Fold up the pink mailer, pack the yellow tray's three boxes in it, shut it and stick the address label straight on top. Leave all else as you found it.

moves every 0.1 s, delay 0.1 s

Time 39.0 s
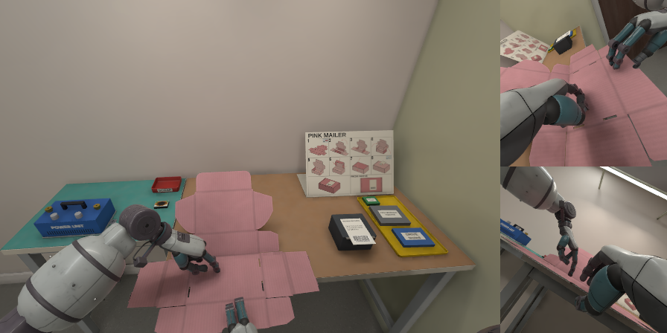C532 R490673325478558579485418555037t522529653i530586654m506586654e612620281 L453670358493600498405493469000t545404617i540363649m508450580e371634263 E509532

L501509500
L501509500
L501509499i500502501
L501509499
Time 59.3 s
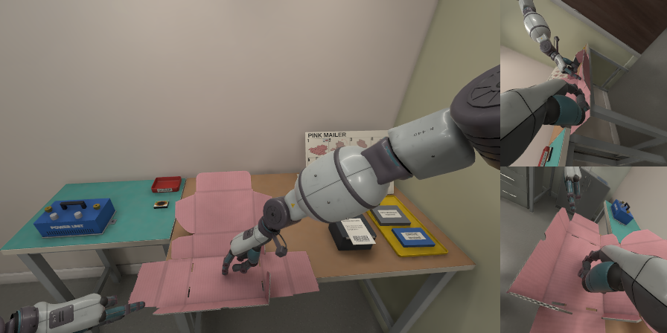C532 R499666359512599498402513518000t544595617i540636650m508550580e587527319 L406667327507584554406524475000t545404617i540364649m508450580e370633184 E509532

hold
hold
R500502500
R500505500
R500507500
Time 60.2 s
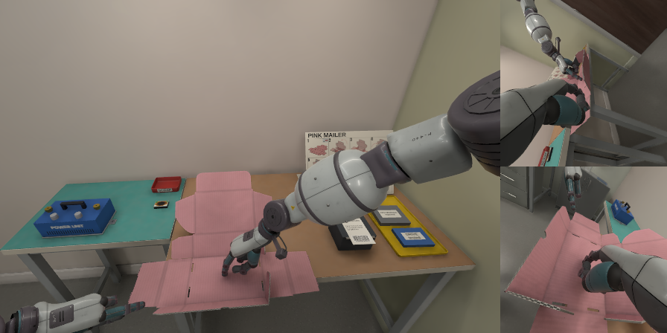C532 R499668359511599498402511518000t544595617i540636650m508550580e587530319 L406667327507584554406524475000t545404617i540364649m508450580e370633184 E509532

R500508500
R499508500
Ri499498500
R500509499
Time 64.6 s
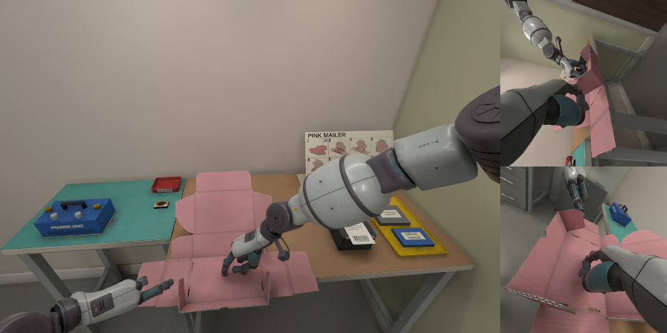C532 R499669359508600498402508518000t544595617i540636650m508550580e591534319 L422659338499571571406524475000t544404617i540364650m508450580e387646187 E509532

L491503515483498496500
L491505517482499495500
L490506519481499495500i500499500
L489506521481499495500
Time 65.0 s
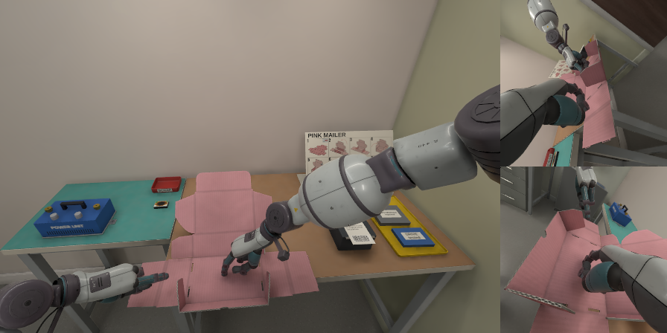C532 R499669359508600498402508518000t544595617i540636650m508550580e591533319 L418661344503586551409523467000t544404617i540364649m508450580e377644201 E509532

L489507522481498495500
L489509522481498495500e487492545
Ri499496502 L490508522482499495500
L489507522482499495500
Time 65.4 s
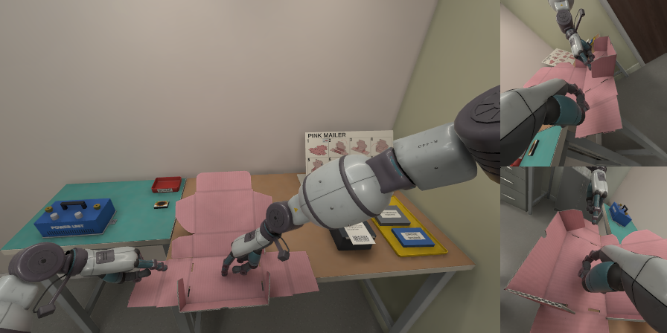C532 R499669359508600498402508518000t544595617i540636650m508550580e591534319 L414665352509596525411519458000t544404617i540364649m508450580e369641221 E509532

L489508521482499495500
L490508521482498495500
L492508521481498496500
L493508523481499496500
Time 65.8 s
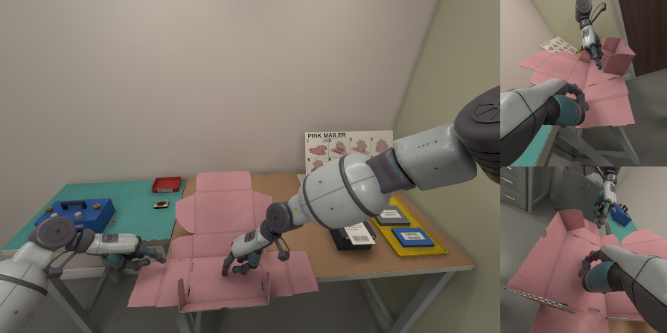C532 R499669360508600498402508518000t544595617i540636650m508550580e591534319 L410668359517599498413514452000t544404617i540364649m508450580e366636240 E509532

Ri500496501 L493508525482499495500
L495509527482498495500
L497509526482498496500
L500508523482499496500
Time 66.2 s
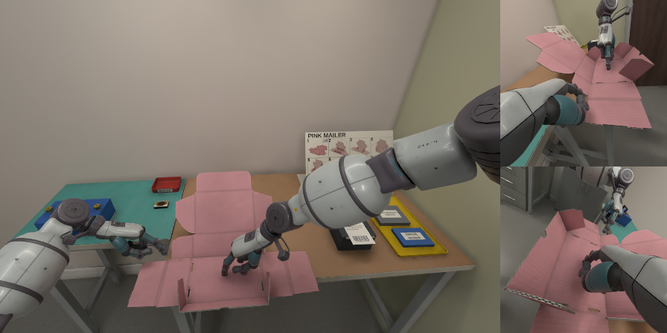C532 R499669360508600498402508518000t544595617i540636650m508550580e591534319 L407671369524593471415506447000t544404617i540364649m508450580e368632261 E509532

L502506519483499496500
L505504515484499496500
L510503510489499497500
Ri499496502 L516502506495499499500
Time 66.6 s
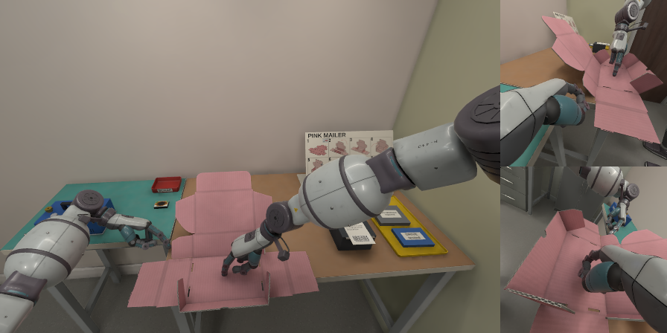C532 R499669359508600498402508518000t544595617i541636649m508550580e591534319 L409673375531580449416498446000t544404617i540364649m508450580e376628280 E509532

L516501501500500501500
L512500496503502500500
L506499490505503498500
L502495484507504497500
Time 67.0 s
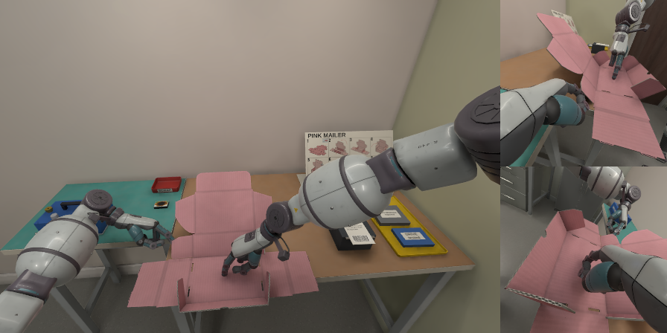C532 R499669360508600498402508518000t544595617i540636650m508550580e591534319 L415672374531580449415499447000t544404617i540364649m508450580e378630282 E509532

L503492481510505496500
L507491482512507496500
Ri499496501 L513491485513508495500
Ri499496501 L518492489514509495500
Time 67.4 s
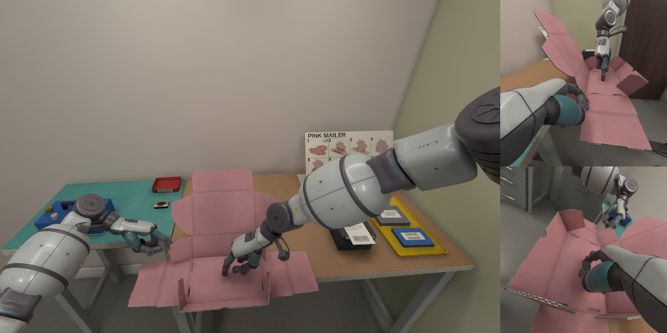C532 R499669360508600498402508518000t544595617i540636650m508550580e591534319 L418669367531586460411511456000t544404617i539364650m508450580e375633272 E509532

L523494493513508497500
Ri499496501 L528495496512507498500
L530498501510505498500i501499500
L527501506507503499500i502499500
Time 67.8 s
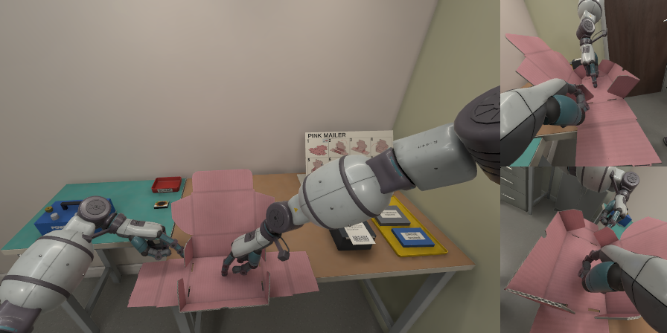C532 R499669360508600498402508518000t544595617i540636649m508550580e591534319 L430666365531592476407523470000t544404617i540365650m508450580e378638266 E509532

L524504510
Ri499495502 L522506511501501499500i501498499
L519509513
L515510516i500498499
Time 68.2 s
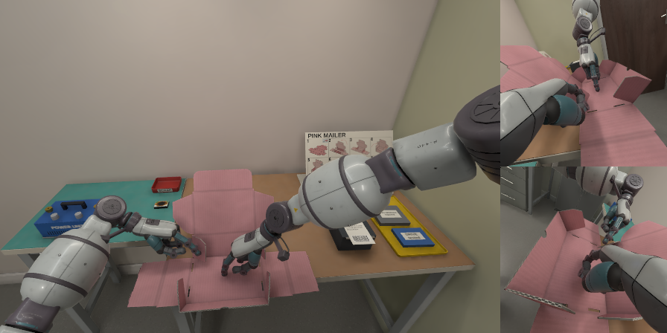C532 R499669359508600498402508518000t544595617i540636649m508550580e591534319 L439668368531593478407525472000t544404617i541365650m508450580e382640268 E509532

L510508513
Li499499499
L500502502
hold
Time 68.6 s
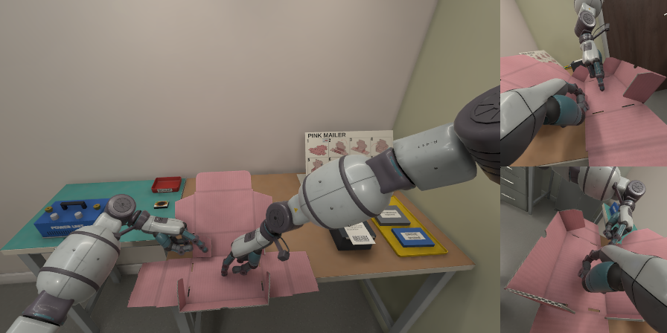C532 R499669359508600498402508518000t544595617i540636649m508550580e591534319 L442670372531593478407525473000t544404617i541363649m508450580e386640273 E509532

Li499500500
Li499501501
hold
Ri499495503 L499503502i499501501
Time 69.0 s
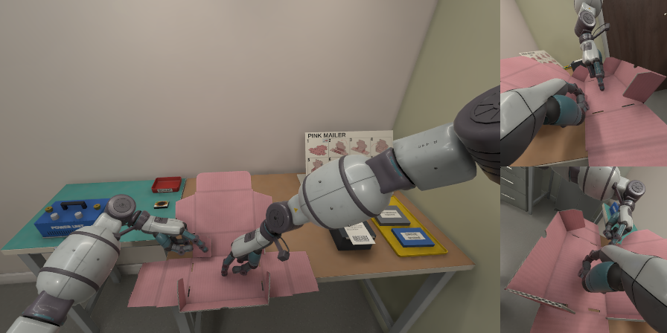C532 R499669359508600498402508518000t544595617i540636649m508550580e591534319 L442670372531593479407525472000t544404617i540363649m508450580e386640273 E509532

hold
L500502502
Li499501500
Ri499495502 Li499501500
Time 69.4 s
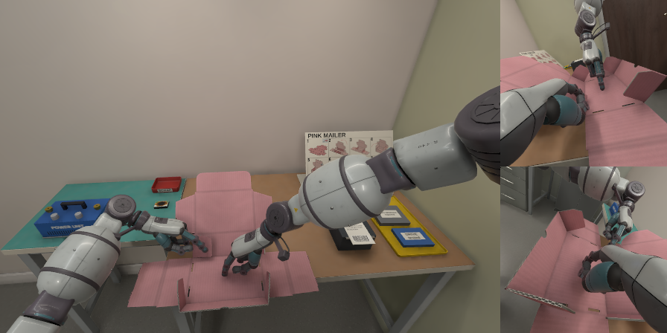C532 R499669360508600498402508518000t544595617i540636650m508550580e591534319 L442671373531593479407525472000t544404617i540363650m508450580e386640273 E509532

hold
Ri500494501 L500502502
L500502503
Ri500496501 L499501502
L498499499
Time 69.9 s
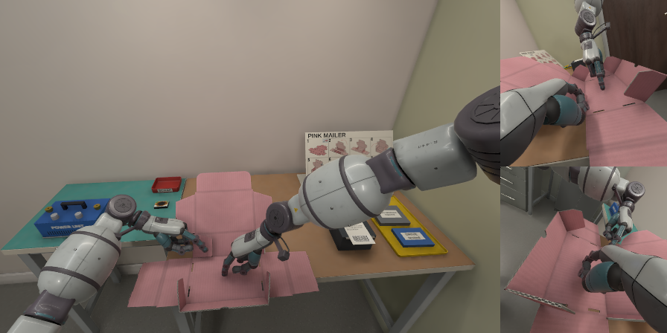C532 R499669360508600498402508518000t544595617i540636650m508550580e591534319 L442671373531593478407525472000t544404617i540364649m508450580e386640273 E509532

L492495494i500501501
Ri499496501 L486491489
L481490486500499500500
L478490486
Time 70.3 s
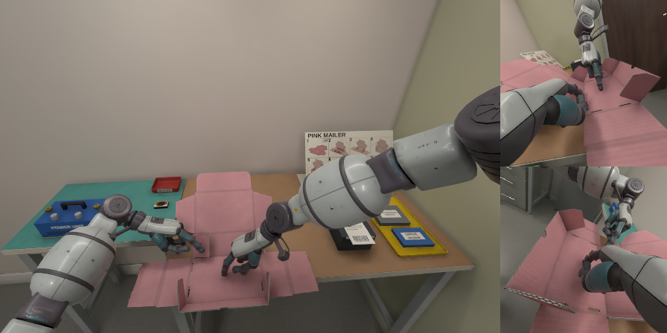C532 R499669359508600498402508518000t544595617i541636649m508550580e591534319 L439668370531593479407525472000t544404617i540364650m508450580e383640270 E509532

L476494483498495501500i500500499
Ri499495502 L475496481495490501500i500499499e484501470
L475497479494487501500
L475496479494486501500
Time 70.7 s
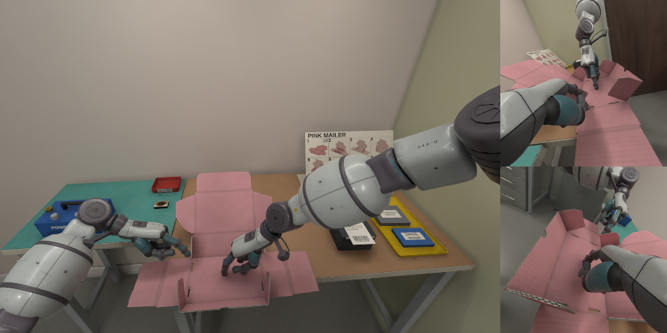C532 R499669359508600498402508518000t544595617i540636649m508550580e591534319 L428665361532592479410522462000t544404617i540364650m508450580e374639256 E509532

Ri499495502 L479495481494487501500
L485494484494488500500
L489490489493488500500
L492485492493488500500
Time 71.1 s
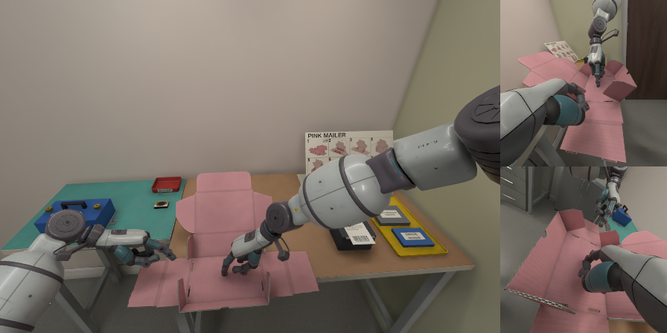C532 R499669359508600498402508518000t544595617i540636649m508550580e591534319 L420661353535591477420517443000t544404617i540364649m508450580e369638244 E509532

L494479495493488499500
Ri499495502 L495475497493488499500
L497482499495492500500
hold
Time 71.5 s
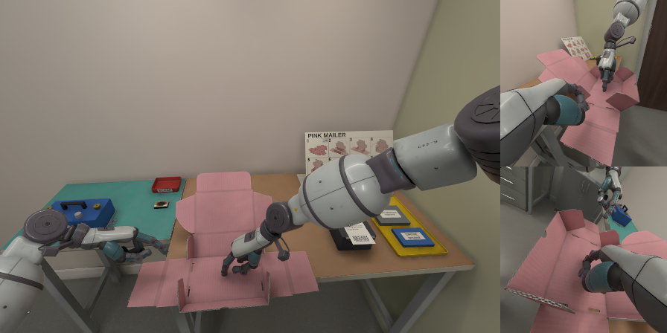C532 R499669359508600498402508518000t544595617i540636649m508550580e591534319 L418653351540588475430512429000t544404617i540364649m508450580e366636241 E509532

L500500501
L500501501500500499500
hold
hold
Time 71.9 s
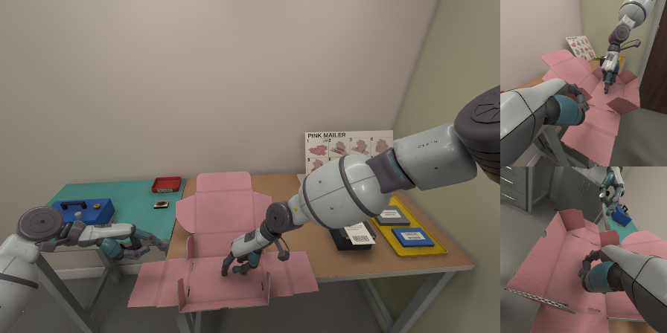C532 R499669359508600498402508518000t544595617i540636649m508550580e591534319 L418651351541588475432511427000t544404617i540364649m508450580e365636240 E509532

Lt500504505i499500501m500500503
Lt498525524i497502502m500502518
Lt491558537i493506504m499480556
Ri499495503 Lt482589529i492507504m498446568
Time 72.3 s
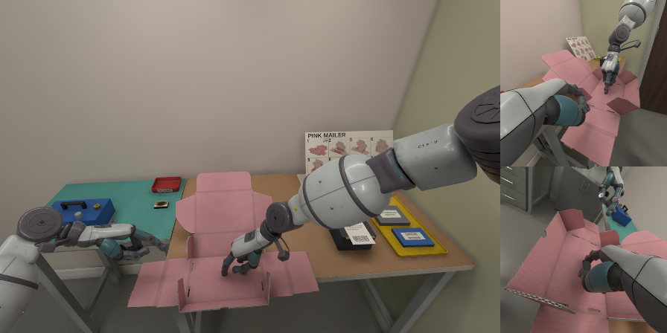C532 R499669359508600498402508518000t544595617i540636649m508550580e591534319 L418651351541588475432511427000t544411626i538364650m508452586e365636240 E509532

Lt484575512i494505502m498423548
Lt487548498m499442517
Ri500497501 Lt493524495i499500500m500472501
Ri500496501 Lm500489499
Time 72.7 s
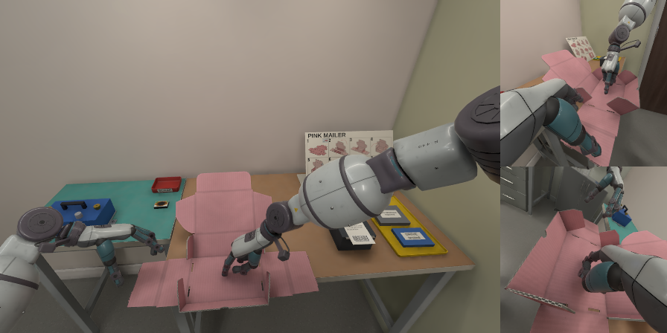C532 R499669359508600498402508518000t544595617i540636651m508550580e591534319 L418651351541588475432511427111t524505654i530370654m506377655e365636240 E509532

Lt498506498
Ri499497501
hold
Ri499497501
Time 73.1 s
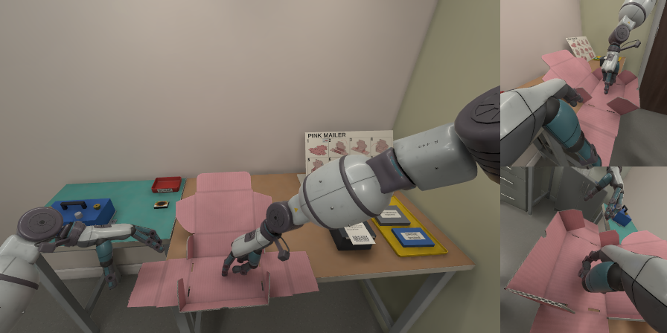C532 R499669359508600498402508518000t544595617i540636650m508550580e591534319 L418651351541588475432511427119t521514652i530370654m506370655e365636240 E509532

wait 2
Ri499497501
hold
Ri499496501 Lt500497501i500503501
L499500503498498498500t500491502i500506501m500504500
L498498504496495494500t500491501i500507501m500507500
L498497505495492492500i500505500m500510500
L500498505495492491500t500496500i500504500m500505500
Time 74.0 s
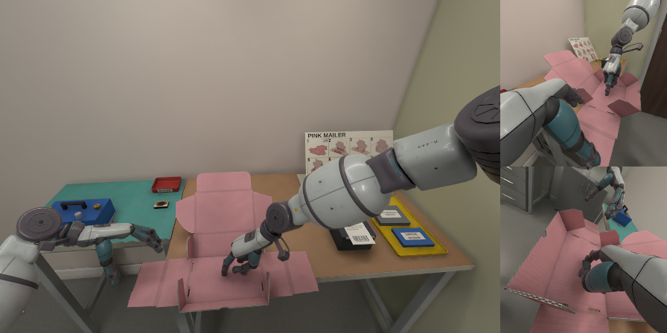C532 R499669359508600498402508518000t544595617i540636649m508550580e591534319 L417650351545585474435512424110t522506653i530377655m506374655e366637240 E509532

L501498506495492491500i500504500m500505500
L501498506495492491500t500496500i500501500m500501500
L503499505494492491500t500492501i500503501m500502500
L504500505494492491500t500499500i500500499e513512496
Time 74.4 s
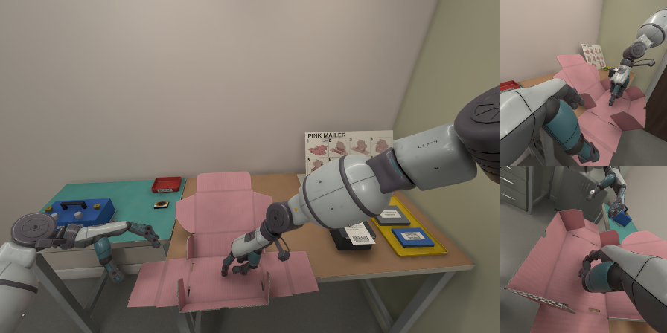C532 R499669359508600498402508518000t544595617i540636649m508550580e591534319 L418648353559576475447514416100t522502653i530382655m506381654e370640239 E509532

L504500506495492491500t500502500i500501500m500502500
L505500506495492491500m500501500
L506500506495492491500
Ri500495501 L507501506495492491500
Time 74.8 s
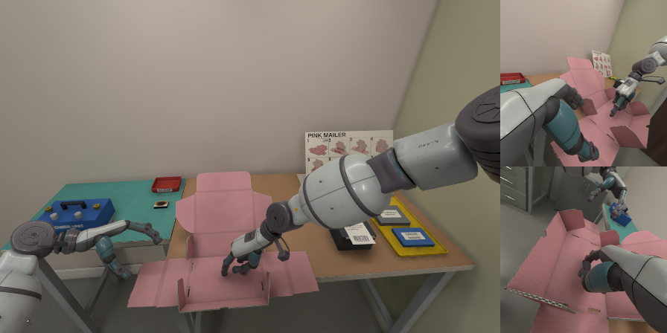C532 R499669359508600498402508518000t544595617i540636649m508550580e591533319 L421647355572565477460513409098t522501654i530382655m506382654e375645237 E509532

L508501506494492491500
Ri500495502 L508501506494491491500
Ri499494502 L509502506495491492500
Ri499494503 L510502506495492492500
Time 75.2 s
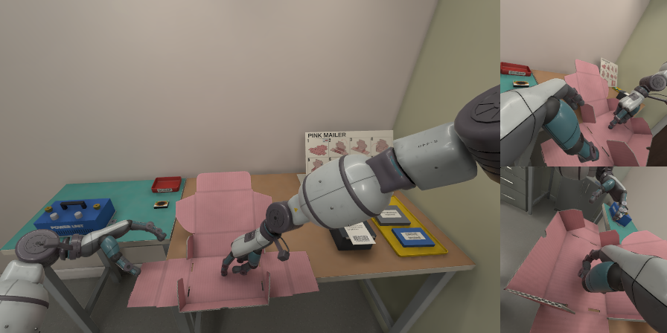C532 R499669359508600498402508518000t544595617i541636649m508550580e591533319 L425646358583553482473509404098t522501654i530383655m506382654e381649235 E509532

L510501506495492491500
L510502506495492491500
Ri499495502 L511503506495492491500
L511503506495492491500
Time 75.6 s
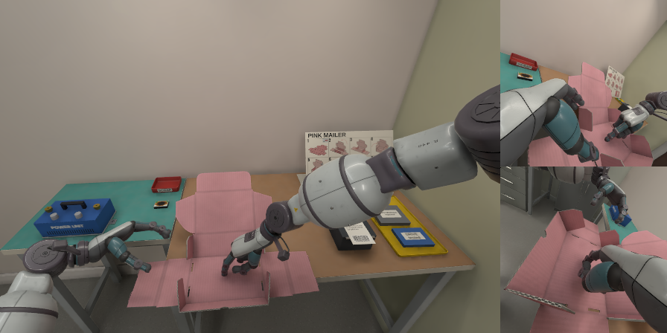C532 R499669359508600498402508518000t544595617i540636650m508550580e591533319 L430646361592539490487504401098t522501654i530383655m506382654e389654231 E509532

L511503506495492491500
L512502506495492491500
L513502506495492492500
L513502506495493493500
